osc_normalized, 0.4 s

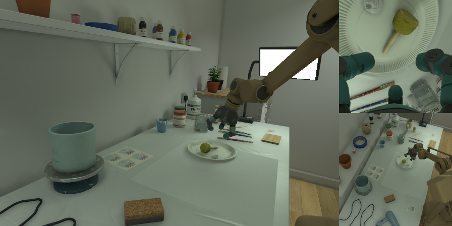R 710 257 111, 21 29 -93, 71 61 35, 59, tips 0 -40 115, 34 20 115, -35 20 115. Camera -225 410 410, 97 8 -24, 10 -99 4

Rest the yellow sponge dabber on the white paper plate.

[-0.033, -0.015, 0.049, 0.003, -0.021, -0.001, 0.06, 0.000, 0.000, 0.000, 0.000, 0.000, 0.000, 0.000, 0.000, 0.000]
